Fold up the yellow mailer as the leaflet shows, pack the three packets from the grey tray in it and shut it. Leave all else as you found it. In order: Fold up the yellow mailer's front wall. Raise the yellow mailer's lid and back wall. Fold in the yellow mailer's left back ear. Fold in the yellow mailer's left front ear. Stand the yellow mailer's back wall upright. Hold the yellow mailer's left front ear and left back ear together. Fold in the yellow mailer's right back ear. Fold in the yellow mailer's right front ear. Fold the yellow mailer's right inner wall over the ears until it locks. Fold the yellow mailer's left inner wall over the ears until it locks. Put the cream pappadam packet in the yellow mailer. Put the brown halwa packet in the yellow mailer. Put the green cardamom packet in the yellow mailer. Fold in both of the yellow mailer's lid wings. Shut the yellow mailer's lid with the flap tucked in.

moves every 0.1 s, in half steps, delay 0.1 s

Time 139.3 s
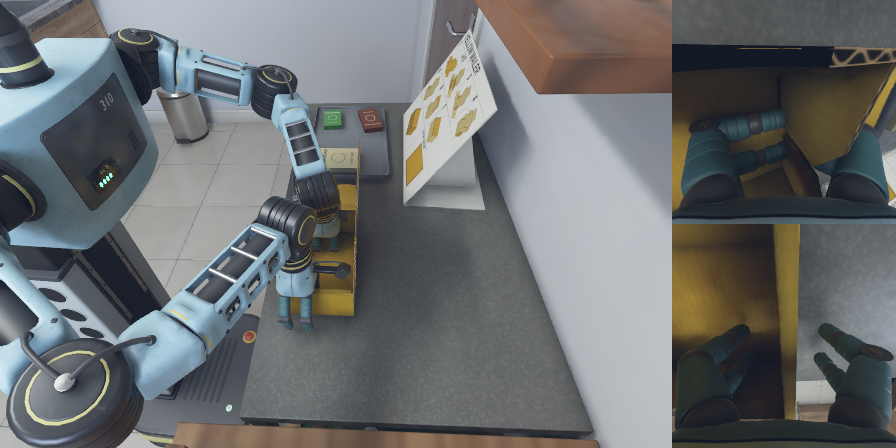C546 R480651345500600500491500400069t518458629i519543629m481542629r481458629e438589282 L491658397503591541506459591000t519509611i519495606m481496605r481510610e462596445

R499506497i500488485m500488485r500512485
R498508499t500508489i500492490m500493490r500507490
R497508501t500508494i500492494m500493494r500508494
R497510501t500507496i500493496m500492496r500507496
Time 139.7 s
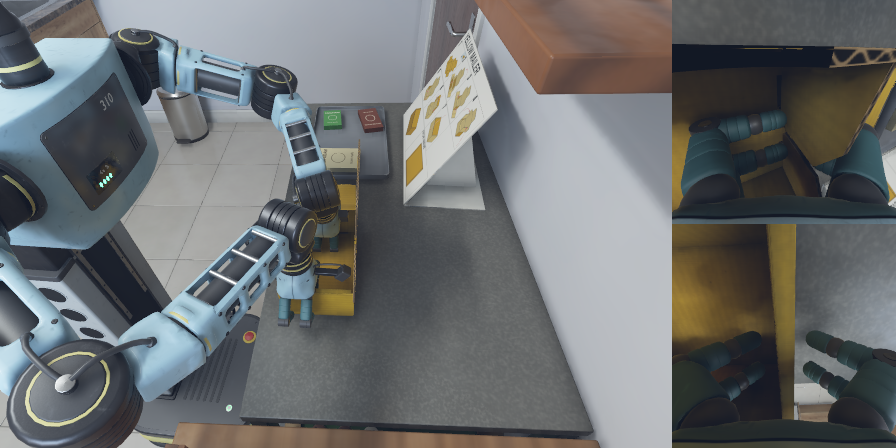C546 R480653345500600500491500400037t519473611i519526612m481527612r481473612e437590282 L491658397503591541506459591000t519509611i519495606m481496605r481510610e462596445

R498512499t500503498i500496498m500496498r500504498
R498512499t500502500i500497499m500497499r500503499
R500512500500502500500t500504498i500494497m500494497r500506497
R499512502t500500501i500499500m500499500r500501500
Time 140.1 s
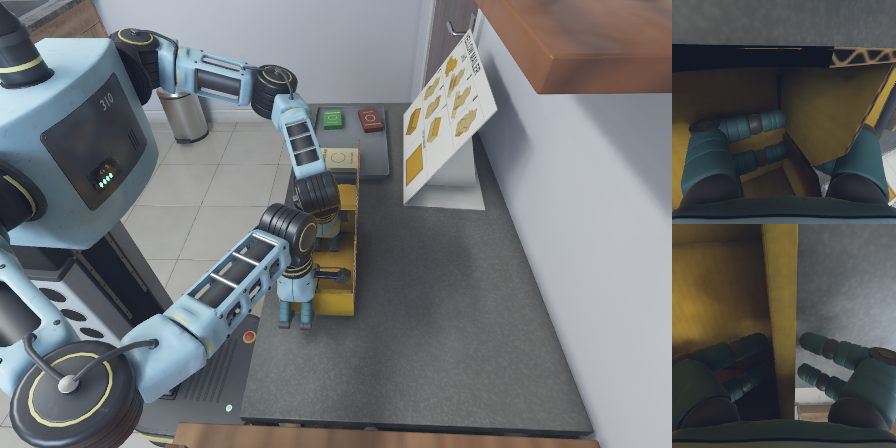C546 R480655345500600500491500400026t519479609i519521609m481521609r481479609e437591282 L491658397503591541506459591000t519509611i519495606m481496605r481510610e462596445

R499514502t500503499i500495498m500495498r500504498
R498514499t500499501i500502501m500502501r500498501
R498512499i500502501
R498512499t500499501
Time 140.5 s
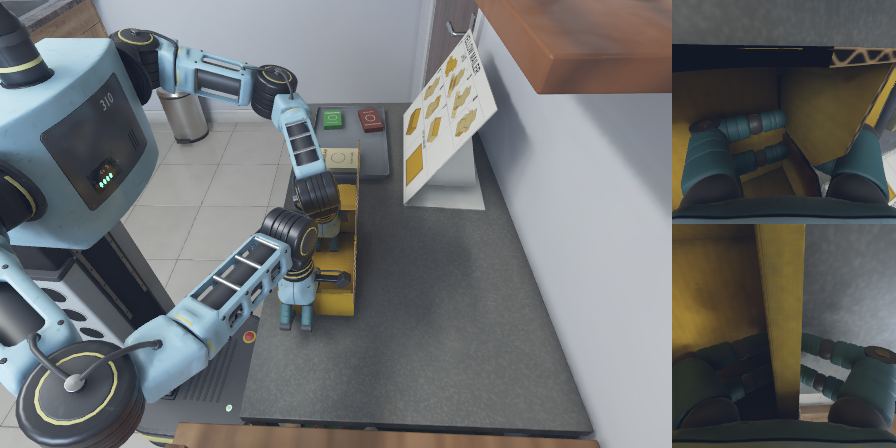C546 R480657345500600500491500400021t519481608i519518608m481518608r481481608e437592282 L491658397503591541506459591000t519509611i519495606m481496605r481510610e462596445

R497510501r500499501
R497510501
R498512499
R500514500
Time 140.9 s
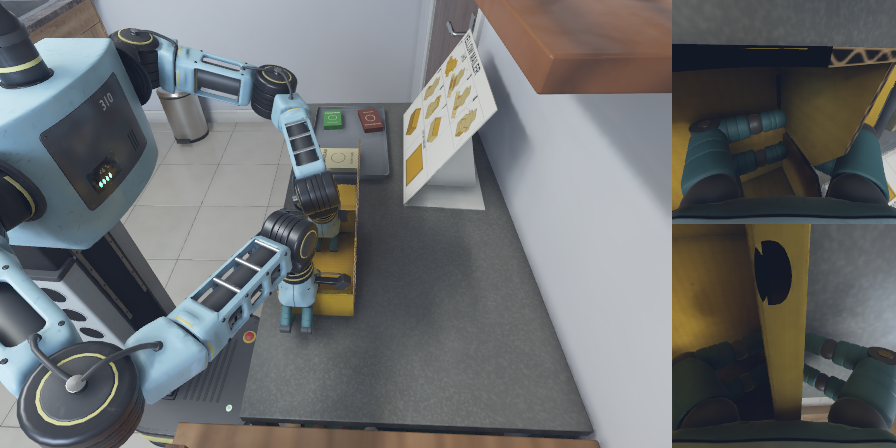C546 R480658345500600500490500400024t519480609i519520609m481520609r481480609e437592282 L491658397503591541506459591000t519509611i519494606m481496605r481510610e462596445

hold
R498514499
hold
hold
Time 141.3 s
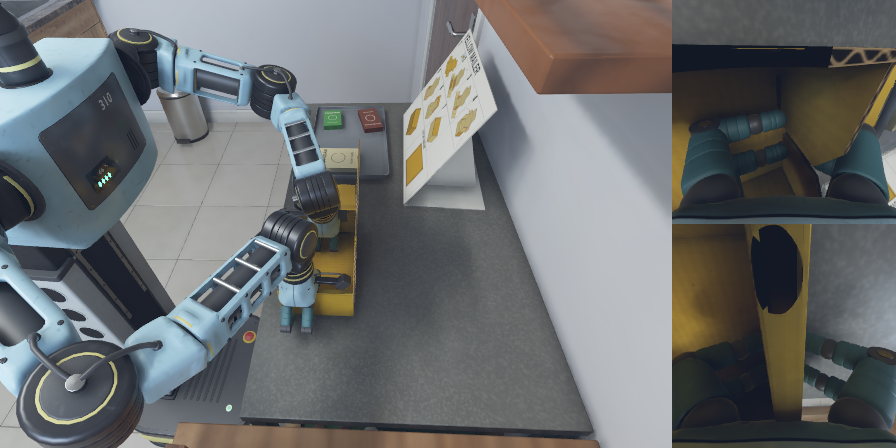C546 R480659345501600500490500400023t519480609i519520609m481520609r481480609e437592283 L491658397503591541506459591000t519509611i519494606m481496605r481510610e462596445

hold
Rt500502500i500498500m500498500r500502500 L499502502496500499500t500490493i500511492m500510492r500485487
R497514498t500505500i500495500m500495500r500505500 L497500501487500501500t500495497i500505497m500505497r500493495
L496494502474500502500t500501500i500499500m500499500r500501500
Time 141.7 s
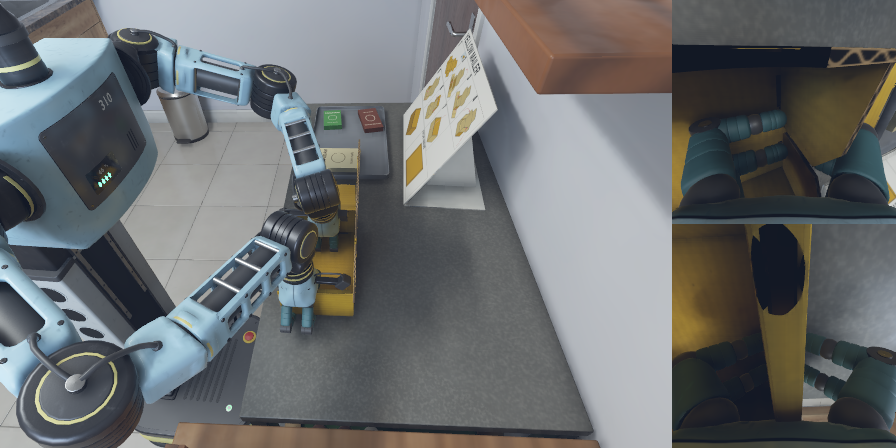C546 R480659345501600500490500400022t519481609i519519609m481519609r481481609e437592283 L491658397503592539506461592000t519509611i519494606m481496605r481510610e462596445

Rt500505500i500495500m500495500r500504500 L496486502462498503500t500503500i500497500m500497500r500503500
Rt500505500i500495500m500495500r500504500 L495476504454498503500t500505500i500495500m500495500r500505500
Ri500495500m500501500r500504500 L495466504453498502500t500510498i500486501m500486502r500513499
Ri500500501m500501500r500504501 L498450503462498503500t500519503i500478507m500478508r500521506
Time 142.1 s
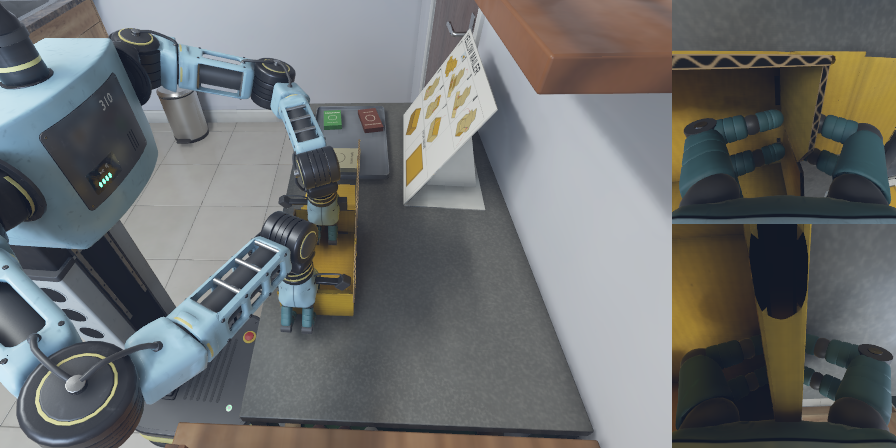C546 R480659345501600500490500400009t519488609i519514609m481515609r481486608e437592282 L490655397501598517506483598006t519513611i519491607m481492605r481514610e460596456

Rt500502498i500495496m500494496r500504497 L499434502472498503500t500527515i500469522m500468523r500529520
Rt500505495i500490492m500488492r500508493 L499418504t500523520i500475522m500473523r500519519
Rt500507494i500486489m500485489r500511491 L500410507r500510512
Ri500488491m500487491r500508494 L499420512499500502500i500493506m500492506r500504505
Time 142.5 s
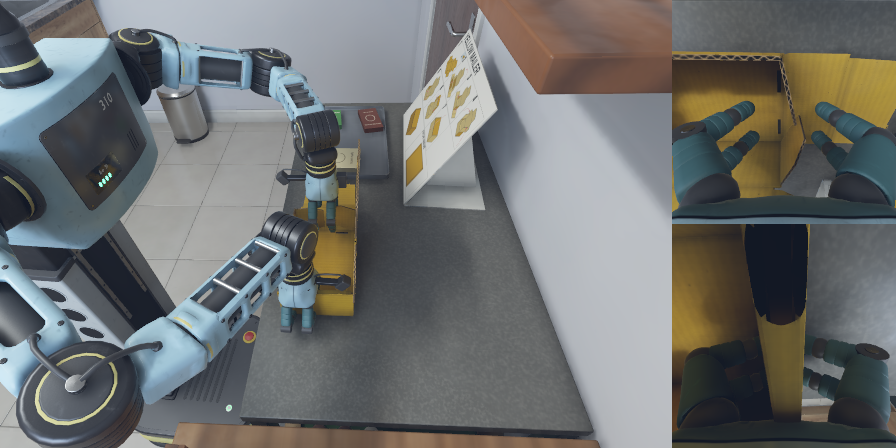C546 R480659345500600500490500400005t519490607i519511608m481513608r481492605e437592282 L490643397500600501505499600065t519541628i519460627m481461627r481541628e458594466

Rt500505497i500490492m500489492r500506496 L500438514t500501502
Rt500504497i500491493m500490493r500505497 L502464511r500502501
Ri500492493m500491493r500504497 L501482506
Ri500492494 L499494502500500500500
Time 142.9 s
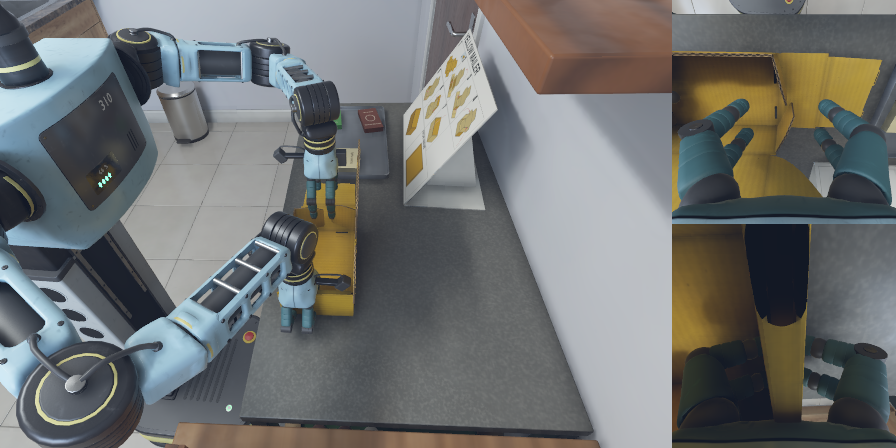C546 R480659345500600500491500400004t519491607i519511608m481512608r481492606e437592282 L490633399500600501505499600072t519544631i519456631m481456631r481544631e458589468

Rt500503498m500491494
Ri500493494m500492494r500503497 L500500500
hold
hold
L488526497497500501500t500493491i500512485m500512485r500488485
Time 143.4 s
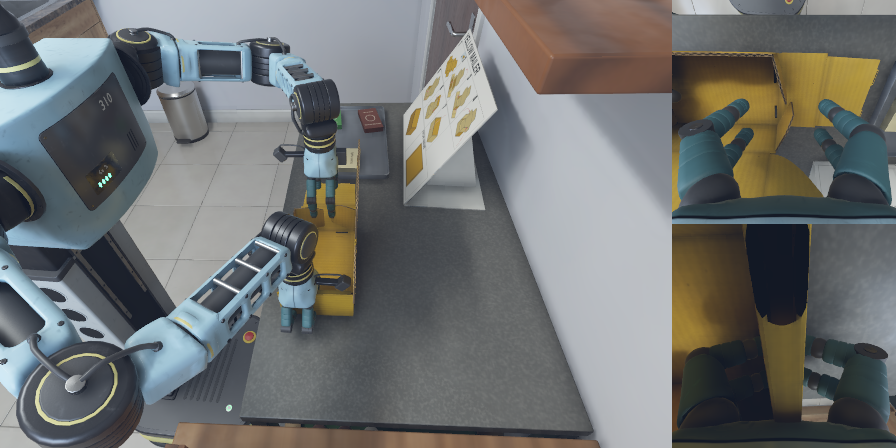C546 R480659345500600500491500400004t519490607i519511608m481512608r481492606e437592282 L490633399500600501505499600072t519544631i519456631m481456631r481544631e458589468

L474552492492500502500t500485483i500515484m500514484r500486484
L466570489487500501500t500491496i500507500m500507500r500493500
L468570486484500502500t500503498i500499497m500499497r500501497
L475556476483500500500t500498494i500501494m500502494r500498494
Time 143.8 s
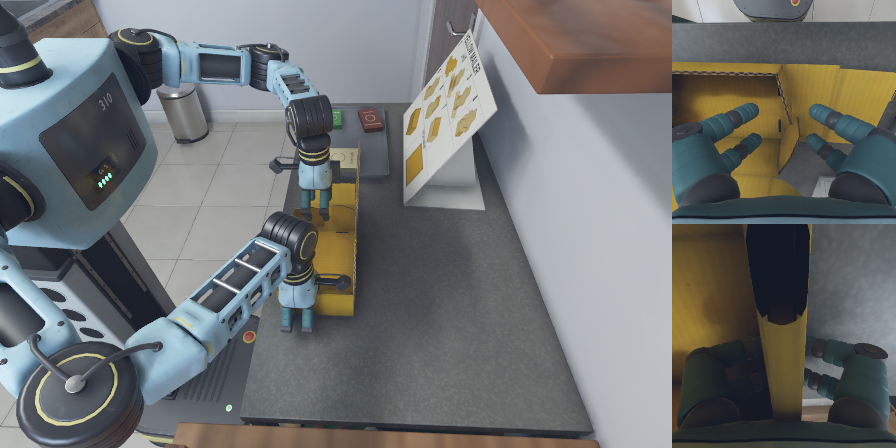C546 R480659345500600500491500400004t519490607i519511608m481512608r481491606e437592282 L486641398500600496505504600049t518532622i519467623m481467623r481533623e457593469

L480540465483500500500t500499493i500500493m500501493r500499493
L486522449484500499500t500496494i500503494m500503494r500497494
L490510436487500501500t500498499i500504498m500504498r500496498
L492504430t500491497i500514495m500513495r500487495
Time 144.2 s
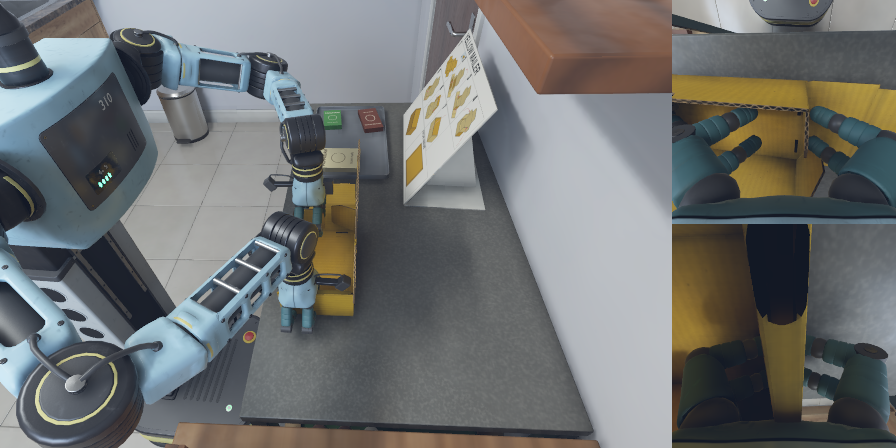C546 R480659345500600500491500400004t519490607i519511608m481512608r481492605e437592282 L482648390499599486505514599047t518531615i519468616m481469616r481531616e455598470

L495500436494500501500t501487495i500519492m500518492r500482492
L497500472t500490496i500513495m500513495r500487495
L499498512t500504500i500492501m500492501r500507501
L500500546t500509502r500512503
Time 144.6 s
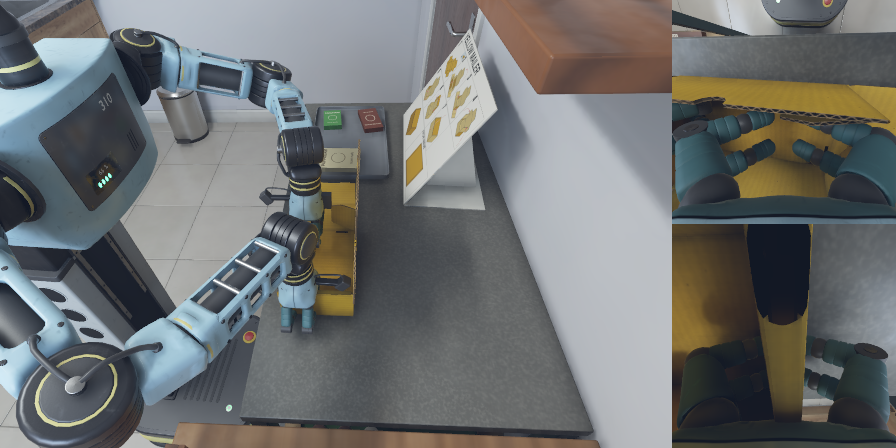C546 R480659344500600500491500400004t519490607i519511608m481512608r481491606e437592282 L482648382498599484505516598021t519521611i519484610m481484610r481516610e457600462

L504498563t500510501
L508498570503500499500
L516496573504500498500t500503500i500498500m500498500
L531498562506498492500t500501500e487482534
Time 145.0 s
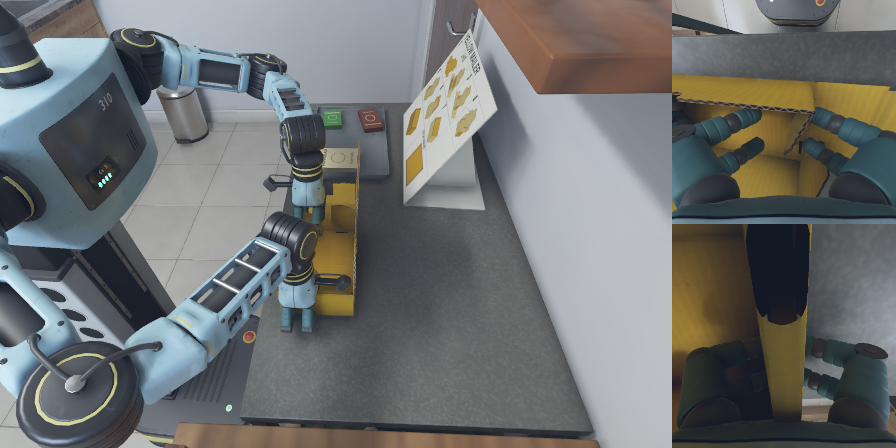C546 R480659345500600500491500400004t519490607i519511608m481512608r481491605e437592282 L483648392499599484505516598041t519529613i519472613m481472613r481528613e454599471

L544498542506498484500t500501500e494482520
L557502509501498481500t500499500
L558504479495500479500t500499500
L545504444494500484500t500499500
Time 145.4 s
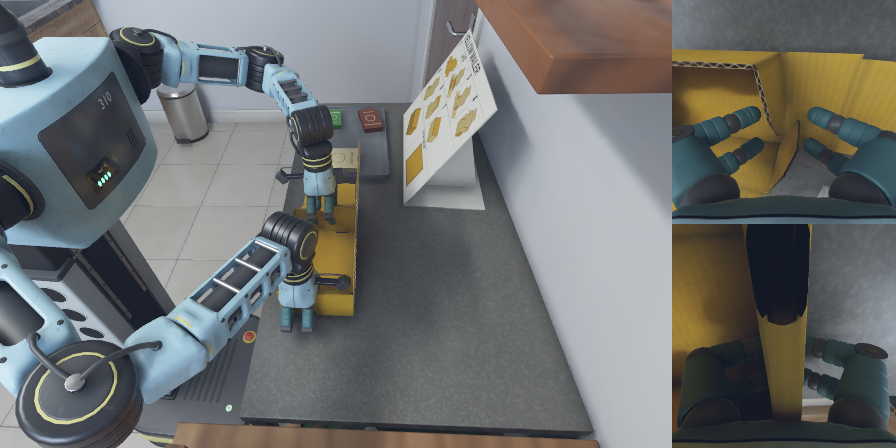C546 R480659345500600500491500400004t519490607i519511608m481512608r481491605e437592283 L491648398508599485506515599041t519529613i519471613m481471613r481528613e452596475

L527502417496500488500t500501500
L510500403t500501500
L500498411
L497500457
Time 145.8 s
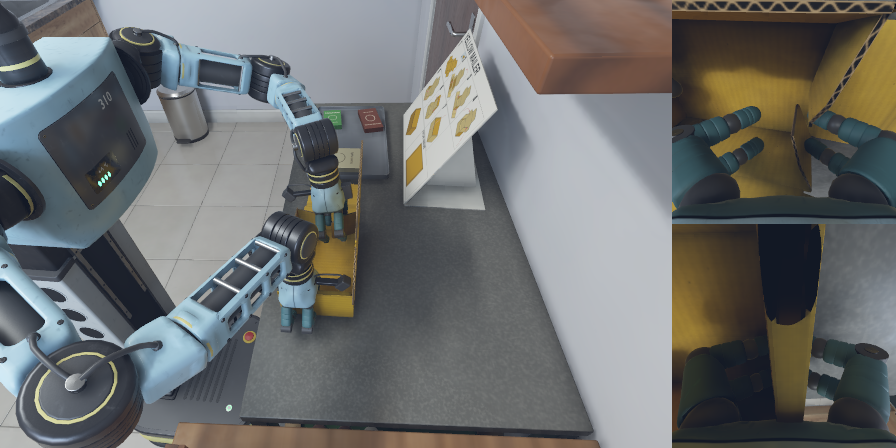C546 R480659345500600500490500400004t519491607i519511608m481512608r481491606e437592283 L496649384514598483507516598041t519529613i519471613m481471613r481529613e457598465

L498498506
L501500544
L501498559
L496492560502500504500
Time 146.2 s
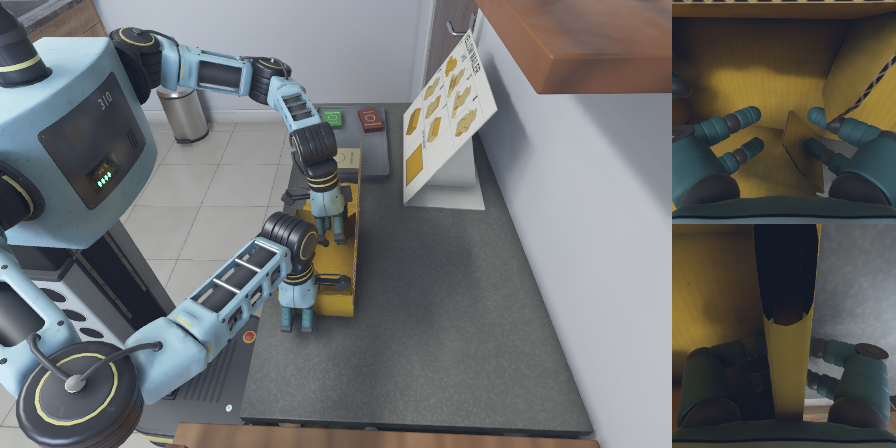C546 R480659345500600500490500400004t519491607i519511608m481512608r481491606e437592283 L496648385514597483507516598041t519529613i519471613m481471613r481529613e457598463

L490480554504500508500
L481456545510500514500
L477436538515500517500
L473428533520500521500
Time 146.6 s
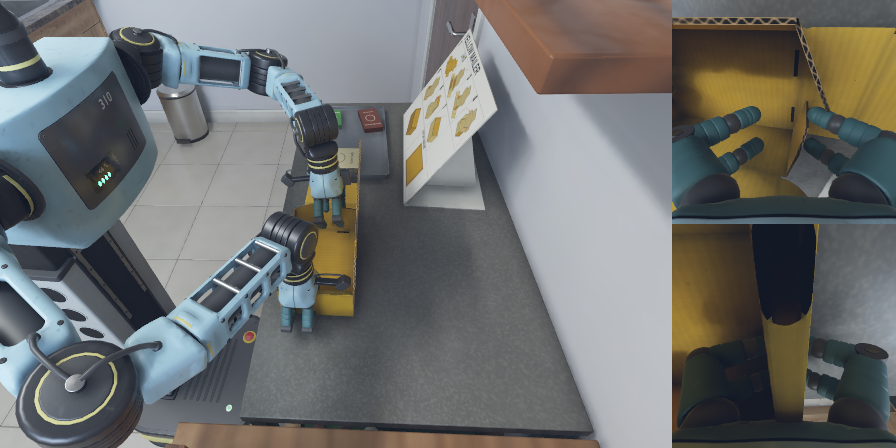C546 R480659345500600500491500400004t519491607i519511608m481512608r481491605e437592282 L494644394509599486506514599041t519529613i519471613m481471613r481529613e455596471

L475432527521500519500
L482454517515500513500
L490476508510500507500
hold
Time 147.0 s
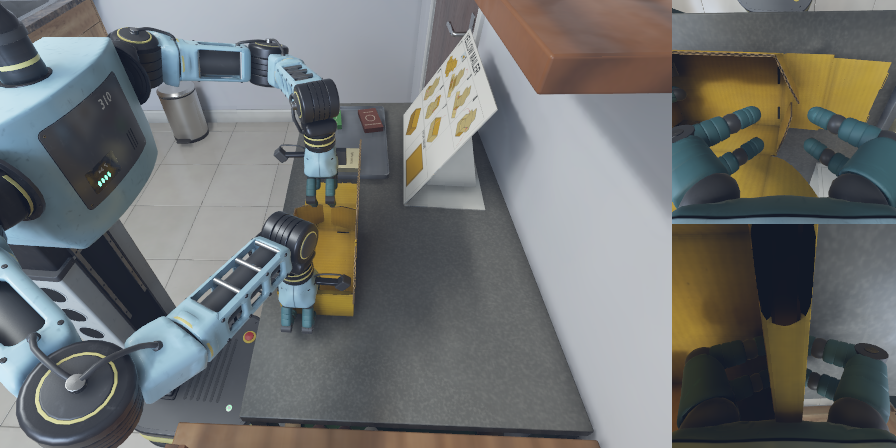C546 R480659345500600500491500400004t519491607i519511608m481512608r481491605e437592283 L490633399500600496505504600041t519529613i519471613m481471613r481529613e457590470

hold
hold
L503528499496500499500t500508506i500491507m500491507r500509507
L506554494493502500500t500514516i500485518m500485518r500515518
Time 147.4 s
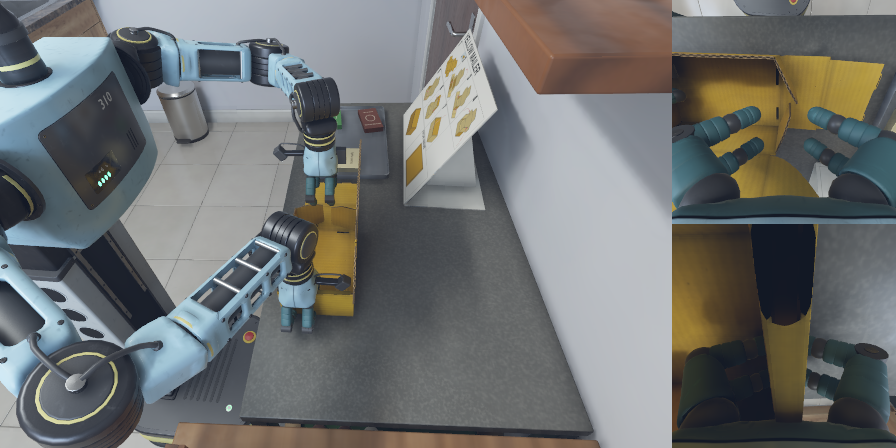C546 R480659345500600500491500400004t519491607i519511608m481512608r481491605e437592283 L489633399500600497506503600042t519529613i519471613m481471613r481529613e458590469

L505570486487502501500t500512517
L501568474484502502500t500506510
L497550457486500500500t500502504
L496530442487500498500
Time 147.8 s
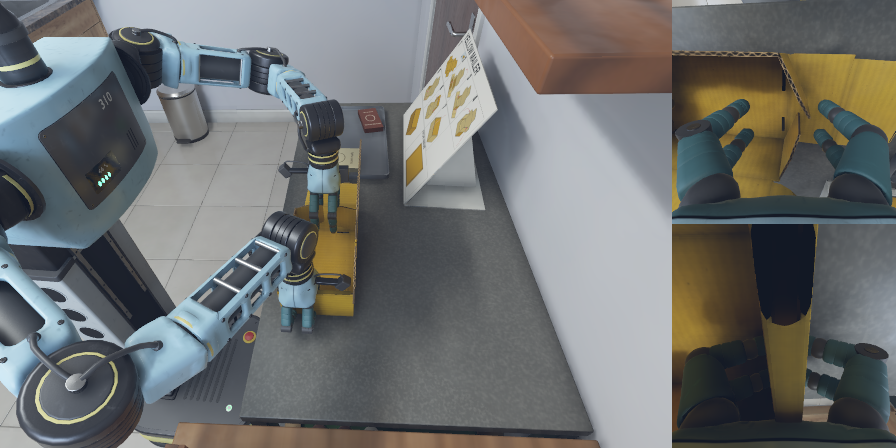C546 R480659345500600500491500400004t519491607i519511608m481512608r481491605e437592283 L490644396498599490506510599070t519543631i519456630m481456630r481544630e456595469

L496512435488500499500e513506466
L495504436e514506461
L496500452496500499500e512502467
L497498469
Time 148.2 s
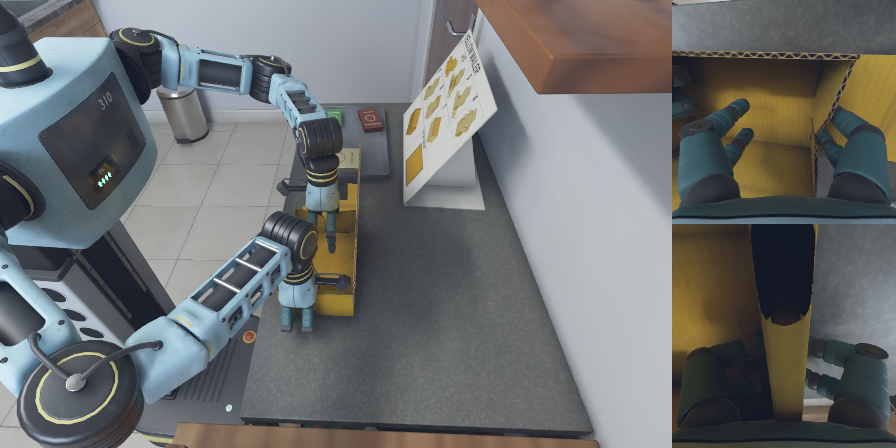C546 R480659345500600500491500400004t519491607i519511608m481512608r481491605e437592283 L489647385498599485506515599072t519544631i519456631m481456631r481544631e458597464

L499496497
L502490523503500499500
L501474544507500500500
L502456554513500499500
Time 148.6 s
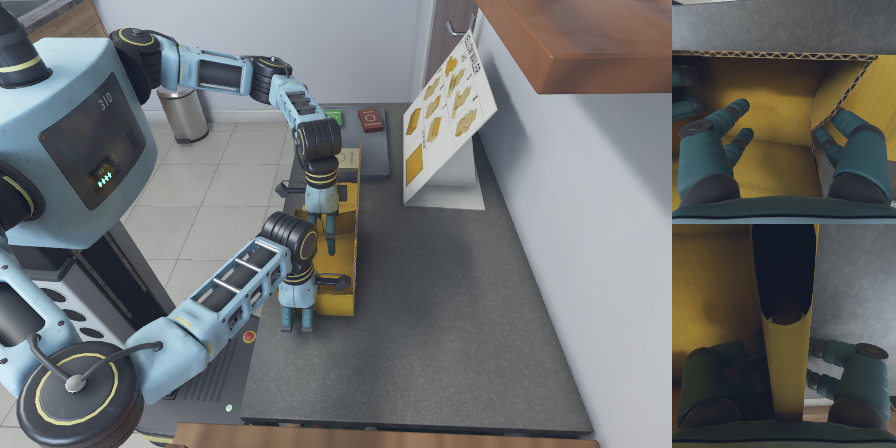C546 R480659345500600500491500400004t519491607i519511608m481512608r481491605e437592283 L489646385499599485506515599072t519544631i519456631m481456631r481545631e458597462

L503442557514500500500
L504434555514500500500
L503440553
L502450547
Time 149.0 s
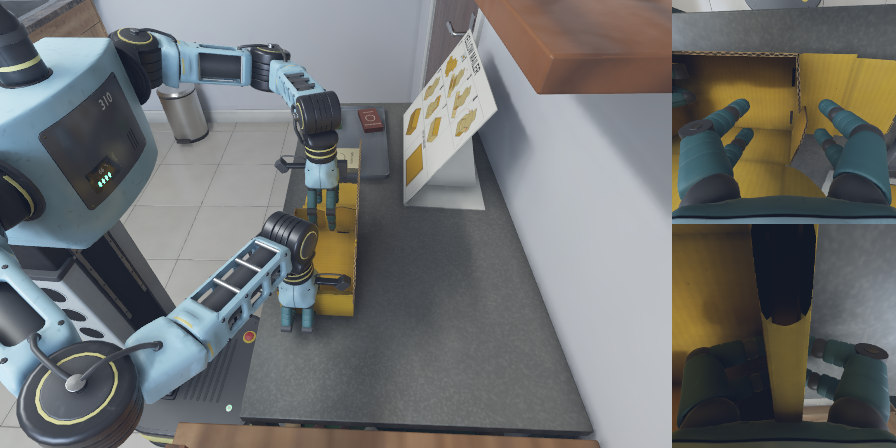C546 R480659345500600500491500400004t519491607i519511608m481512608r481491605e437592283 L490636395500600492506508600072t519544631i519456631m481456631r481544631e458592467

L500470532
hold
hold
hold
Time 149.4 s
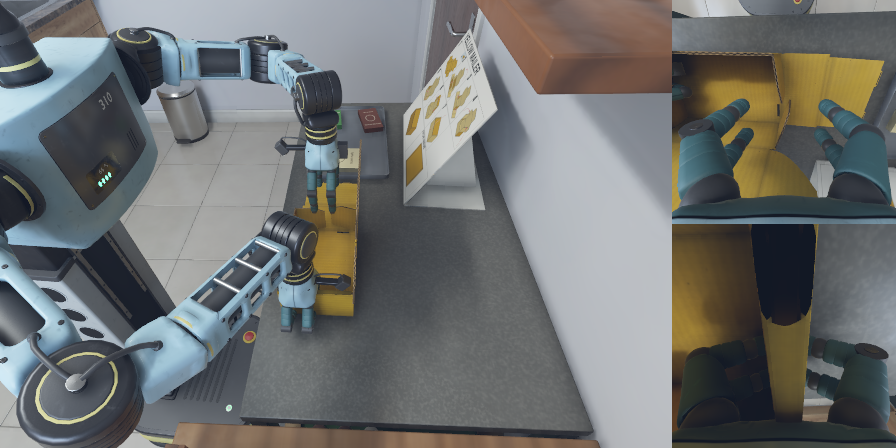C546 R480659345500600500491500400004t519491607i519511608m481512608r481491605e437592283 L490631400499600494506507600072t519544631i519456631m481456631r481544631e457589471

L500500500
L501500506498500499500
L501496534487500501500
L502492569473500501500
L501490607460500502500
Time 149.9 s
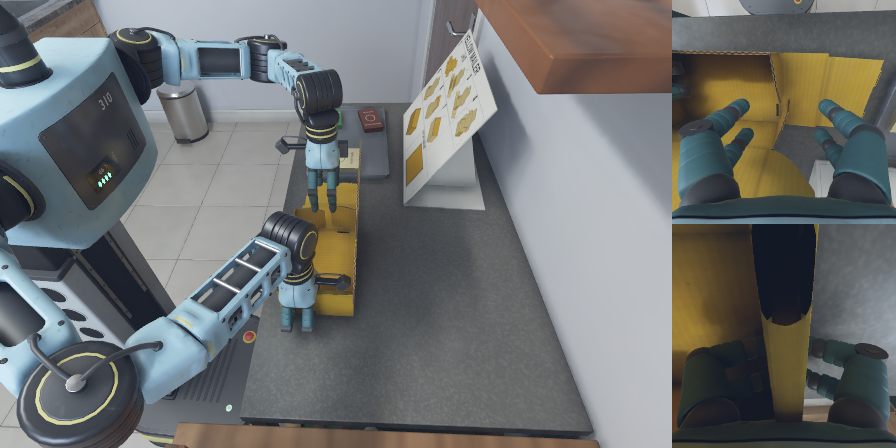C546 R480659345500600500491500400004t519491607i519511608m481512608r481491605e437592283 L491631401499600492506508599072t519544631i519456631m481456631r481544631e456589473

L502490629452500504500
L503498639447502503500
L505510639445502504500
R497508501507500500500 L506530634445500504500
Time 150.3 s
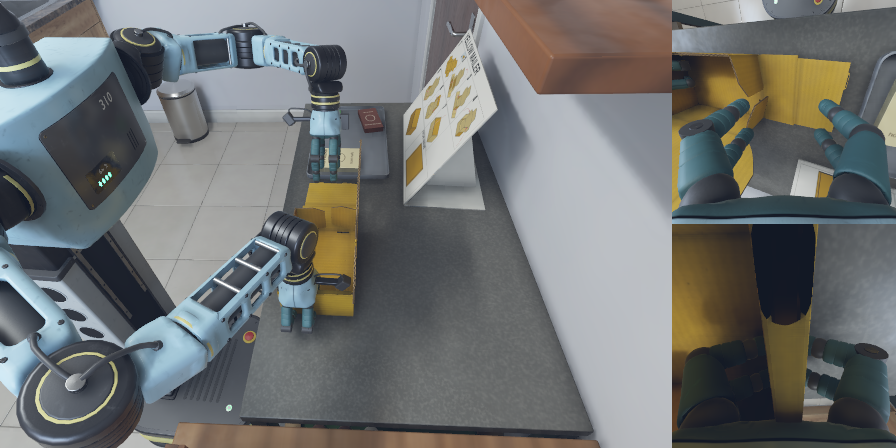C546 R480659345500600500490500400004t519491607i519511608m481512608r481491605e437592283 L491629421497593465506536593071t519544631i519456631m481456631r481544631e438588494

R497506501517500500500 L506546627447500503500
R497504501527500499500 L505552607456498501500
R497502501536500497500 L504544580468498500500
R498500499538500497500 L501528544488500499500
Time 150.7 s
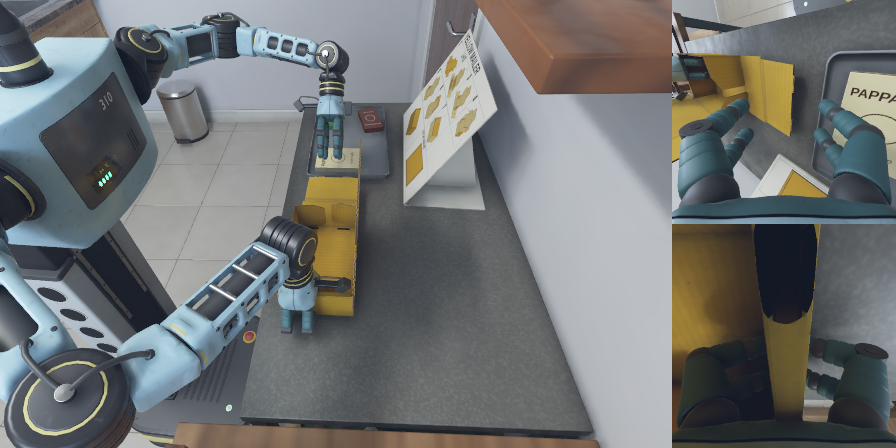C546 R480659345501600507491507401004t519491607i519511608m481512608r481491606e435593280 L492635443495577436505564577071t519544631i519456631m481456631r481544631e423586503

R498500499536500497500 L498514513506500499500
R498500499528500497500 L497506491513500499500
R498500499520500499500 L496506478512500501500
L496506463507500500500
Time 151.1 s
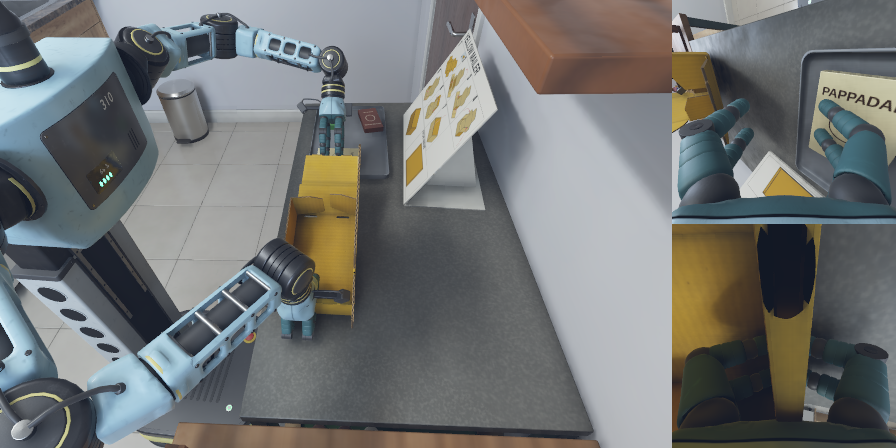C546 R480658346502596527491527404004t519490607i519511608m481512608r481491606e428594274 L493639449496575434505566575071t519544631i519456631m481456631r481544631e422586504

L496504449
R498500499503500499500 L495502439
R498502499500500500500 L495500439
R498502499490500501500 L495500451496500499500
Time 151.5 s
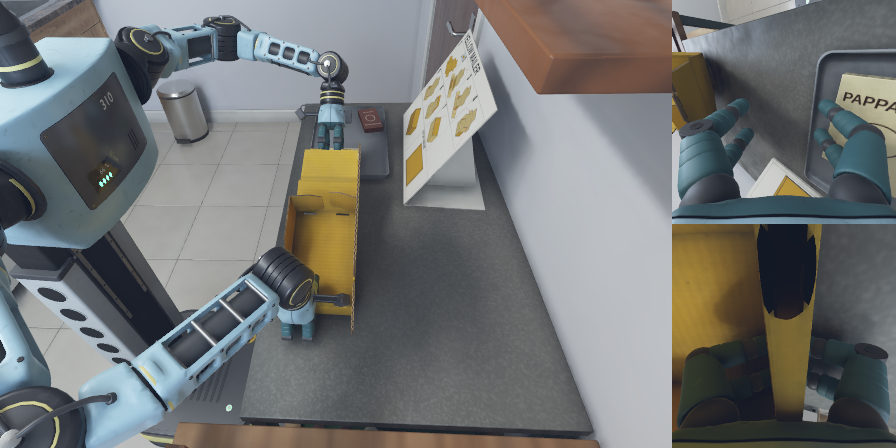C546 R480658346503595532491532406004t519490607i519511608m481512608r481491606e427595273 L492640441495577436505564577071t519544631i519456631m481456631r481544631e424587503

R498502499477500502500 L495500465491500499500
R497504501466500504500 L496500478488500499500
R497506501459500504500 L497500483490500501500
R497510501454500503500 L497500486490500501500i500499500
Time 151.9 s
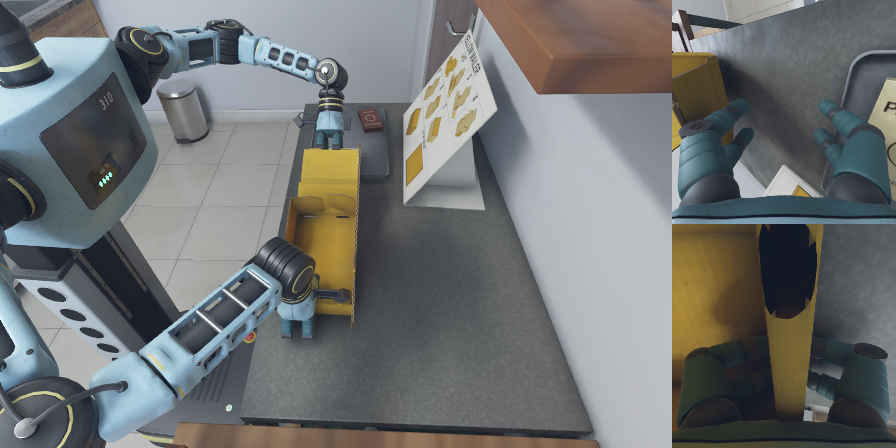C546 R480658345502598521491522403004t519490607i519511608m481511608r481491606e430594276 L492640434496574433505567574071t519544631i519456631m481456631r481544631e425589502

R498514499454500503500 L497500486
R498514499457500503500t500504497r500506496 L499500490496500499500
R497514498464500503500
R497512498476498503500 Li500498500m500499500
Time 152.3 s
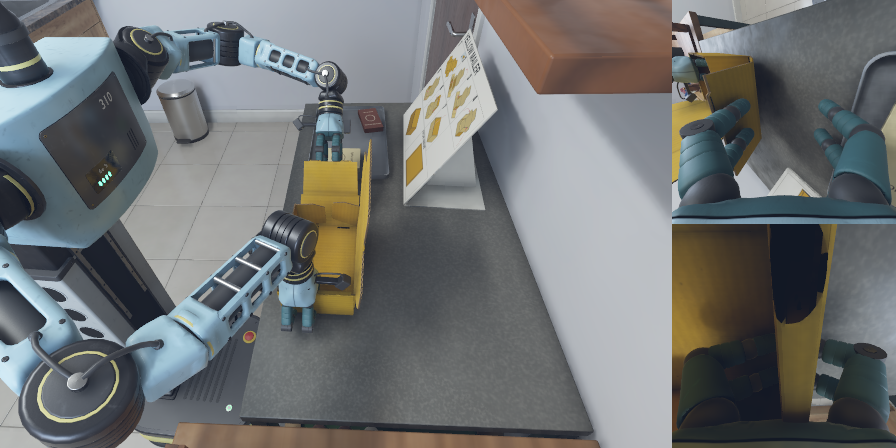C546 R480659345500600496490497401004t519490607i519510607m481511608r481491605e438593284 L491641432496571430505570571071t519544631i519457631m481457631r481544631e425590501

R497510498487498501500i500491494m500491493r500504499 L499498497i500498500
Rt500504499i500489492m500489492r500506498
Ri500488491m500488491r500507497
Rt500505498 Li500497500
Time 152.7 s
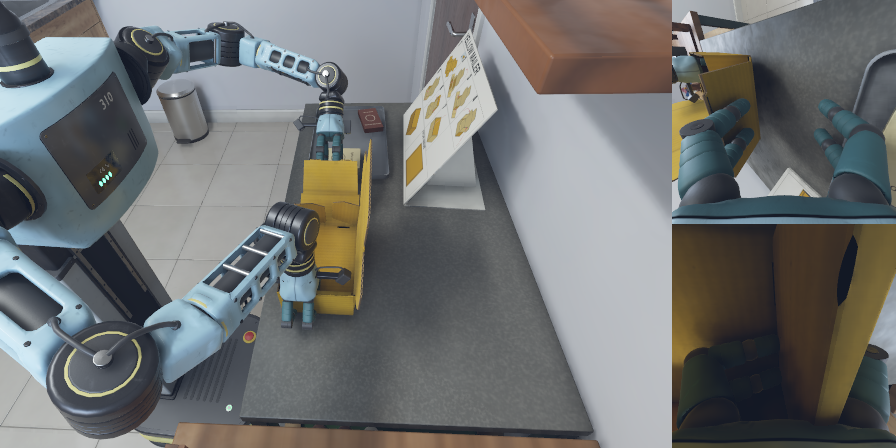C546 R480659345500599487491487401004t519491605i519511607m481511607r481491604e441592287 L492641431496571430505571571071t519544631i519457631m481457631r481544631e425590501

L497498493499500502500
R498510499493500500500i500489491m500489491 L495496475489500502500
R498510499489500502500 L494496452481500504500
R497510498487502501500 L492494430472500503500
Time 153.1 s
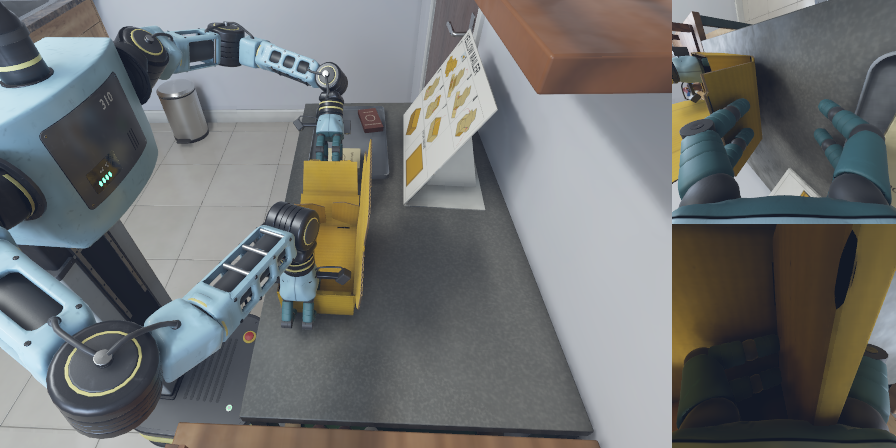C546 R480659345500599486491486401003t519491605i519511607m481511607r481492604e441592288 L491640430495570428505572569071t519544631i519457631m481456631r481544631e425590501

R497510498487502501500 L494494416470500502500e516524484
L494492405470500502500i500495499
L492492401476498500500
Rt500504499r500506498 L492492408
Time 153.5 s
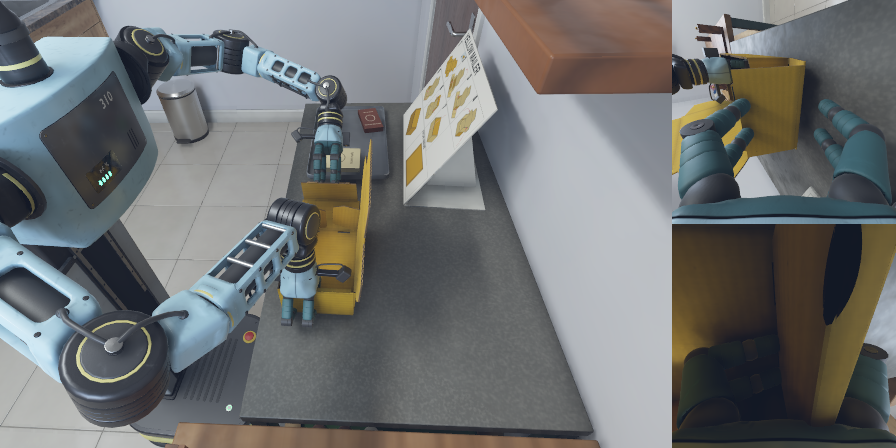C546 R480659345499598481491481402003t519491605i519511607m481511607r481492604e442592290 L490639417494556417503583556071t519544631i519456631m481456631r481544631e428595498

R497510498497500501500 L494494419498498499500i500499500
L490498414510500499500t500497501i500503501m500501500r500494501
R501500498500500500500 L501504510496500502500t500488501i500510500m500507500r500484502
R502500501 Lt500479503i500515500m500512500r500474503
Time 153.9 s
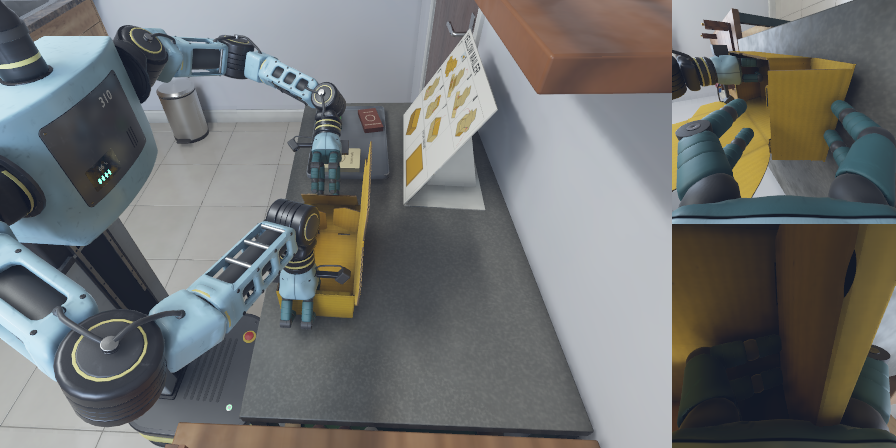C546 R480659343499598480490480402003t519492605i519512607m481512607r481493604e442592289 L490637407496558418504582557089t518559629i519454631m481456631r481558628e432596496

Lt500479502i500514499m500512499r500473502
Rt500504497i500489492m500489492r500506496 L498502506490500501500t500489501m500509500r500484500
Lt500496500i500501497m500501497r500493497
Lt500497500i500500497m500500497r500494497
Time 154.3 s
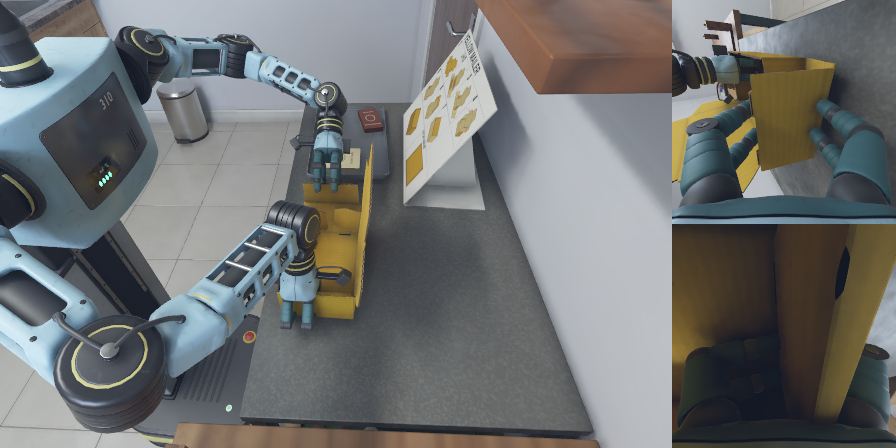C546 R480659343499598481490481402004t519492605i519511607m481512607r481492604e442592289 L491638410495554416503584554057t518541631i519468630m481468631r481538631e430596497

Lt500499500i500498497m500497497r500497497
Rt500504498i500490493m500490493r500505497 L495500497i500496501m500496501r500501501
R498502503 L500498507500502500500t500499500i500495502m500495502r500503502
R498504503 L507496526503504499500t500501500i500493503m500492503r500506502
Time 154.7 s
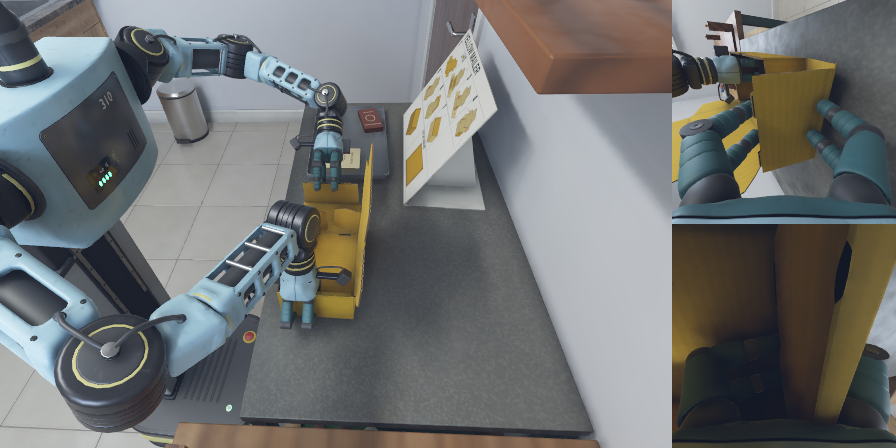C546 R480659343499598481490481402003t519492605i519511607m481512607r481492604e442592289 L491638410494553416503585553060t518542631i519466628m481467628r481535628e430596497

L512492554513504499500t500503500i500491502m500490502r500509502
Rt500503498r500505498 L512488583526504498500t500504500i500491501m500491501r500508501
L508488602536502497500
L509490612541500496500
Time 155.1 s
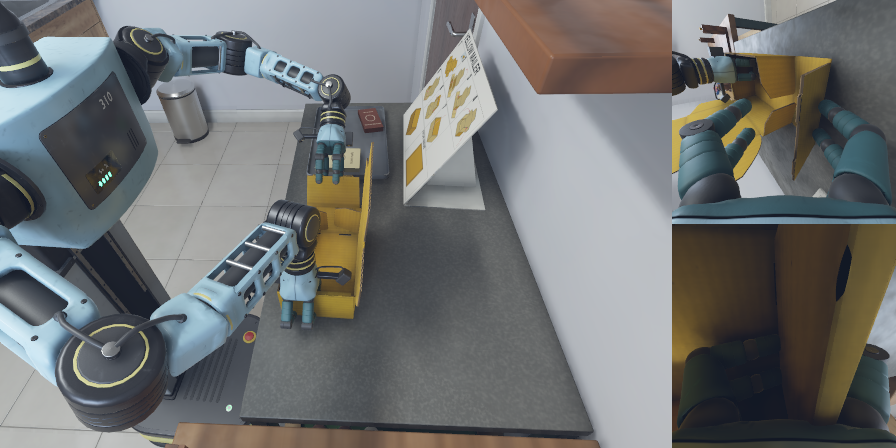C546 R480659343499598481490481402004t519492605i519511607m481512607r481492604e442592289 L492637418493559420505581559071t518544631i519457631m481457631r481543631e429594498

L509500605541500496500
L507512589538500497500
L504522563530500498500
L501528537523500498500
